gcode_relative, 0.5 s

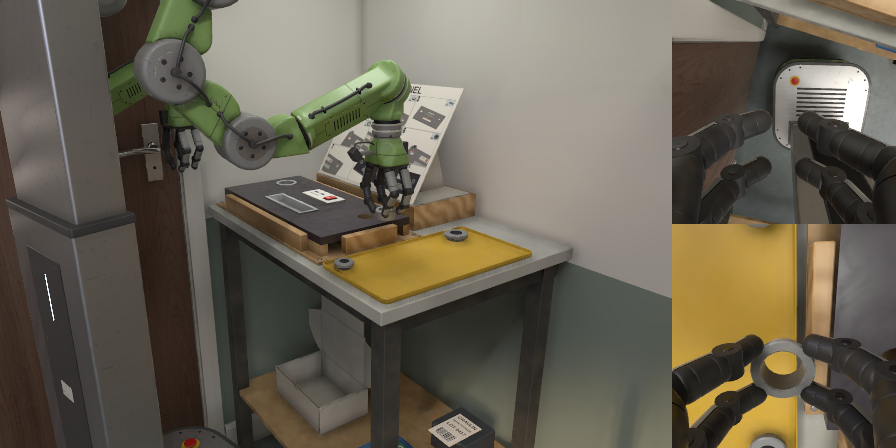R 396 -324 104, 0 -1 -100, 25 97 -1, 24, tips 19 -21 145, 18 20 146, -18 19 146, -18 -20 146. L 241 178 155, 0 0 -100, 0 -100 0, 16, tips 18 16 146, 18 -16 147, -18 -16 147, -18 16 147. Base. Camera -514 -1011 448, 70 64 -32, 67 -74 -1

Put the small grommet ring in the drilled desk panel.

T1 G91 G1 X43.2 Y82.7 Z-11.4 A0.0 B0.0 C0.0 S9.4
T2 G91 G1 X0.4 Y0.0 Z-0.1 A0.0 B0.0 C0.0 S16.9
